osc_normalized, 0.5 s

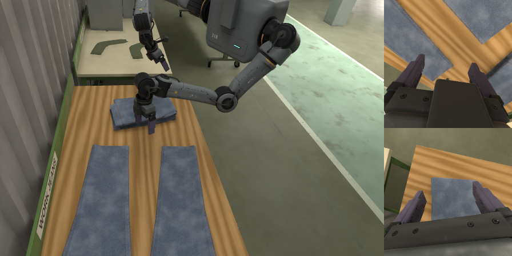R 166 -356 1104, -49 6 -87, 13 99 0, 94. L 528 -31 1051, 3 6 -100, -5 -100 -6, 91. Base. Camera 1071 694 1810, -59 -49 -64, -71 70 12

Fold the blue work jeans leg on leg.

[0.000, 0.000, 0.000, 0.000, 0.000, 0.000, -1.00, -0.167, 0.212, -0.204, 0.279, -0.107, -0.220, -0.81, 0.000, 0.000, 0.000]
